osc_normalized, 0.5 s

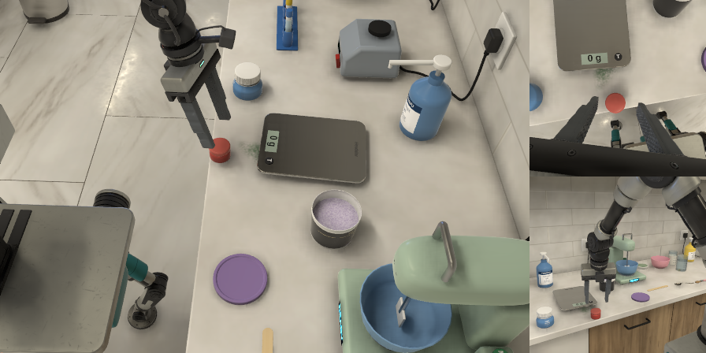R 487 169 997, 25 -8 -97, -31 -95 0, 70. Camera 588 -508 1710, 0 62 -79, 100 3 2

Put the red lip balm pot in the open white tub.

[0.024, 0.008, -0.117, -0.005, 0.002, 0.000, -0.09]
